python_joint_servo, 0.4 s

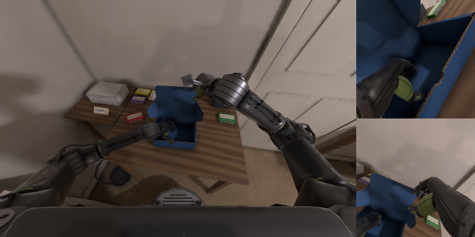R joints 57 31 -50 129 25 -98 75, 483 -72 1084, 32 26 -91, 95 -13 29, 31, tips 15 24 124, 21 70 125, 4 70 125, -13 71 122, -27 73 109. L joints 40 32 -71 100 22 -53 37, 470 56 780, 9 1 -100, -83 55 -7, 57, tips 15 -11 124, 21 -83 126, 4 -83 125, -13 -83 122, -28 -85 110. Torso joints 450. Base. Head 0 52. Camera 94 0 1413, 62 0 -79, 0 -100 0
right.servo_j([0.997, 0.535, -0.864, 2.254, 0.433, -1.709, 1.309])
right.gripper.move(0.031)
right.move_thumb(0.015, 0.024, 0.124)
right.move_index(0.021, 0.070, 0.125)
right.move_middle(0.004, 0.070, 0.125)
right.move_ring(-0.013, 0.071, 0.122)
right.move_little(-0.027, 0.073, 0.109)
left.servo_j([0.696, 0.563, -1.238, 1.746, 0.376, -0.931, 0.649])
left.gripper.move(0.057)
left.move_thumb(0.015, -0.011, 0.124)
left.move_index(0.021, -0.083, 0.126)
left.move_middle(0.004, -0.083, 0.125)
left.move_ring(-0.013, -0.083, 0.122)
left.move_little(-0.028, -0.085, 0.110)
torso.move(0.450)
base.move(0.000, 0.000, 0.000)
head.move(-0.001, 0.909)

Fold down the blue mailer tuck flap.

right.servo_j([1.225, 0.332, -1.075, 1.995, 0.319, -1.841, 1.201])
right.move_index(0.021, 0.070, 0.126)
left.servo_j([0.658, 0.564, -1.239, 1.722, 0.321, -0.879, 0.672])
left.gripper.move(0.042)
left.move_thumb(0.022, -0.019, 0.124)
left.move_ring(-0.013, -0.084, 0.122)
torso.move(0.449)
